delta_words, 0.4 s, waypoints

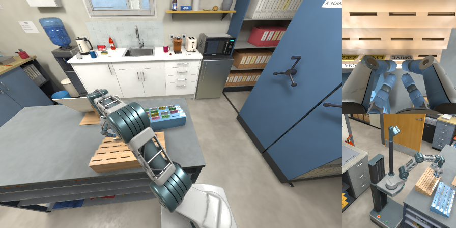R -330 580 428, 0 100 1, -79 -1 61, 21, tips 0 -20 157, 20 0 158, 0 20 158, -20 0 157. Base. Camera 703, 0 70 71, 100 0 0

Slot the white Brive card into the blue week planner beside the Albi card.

R left 4 down 16 near 9 tipaway 0 open 1t500498500i500500500m500501499r500500500 B500500500
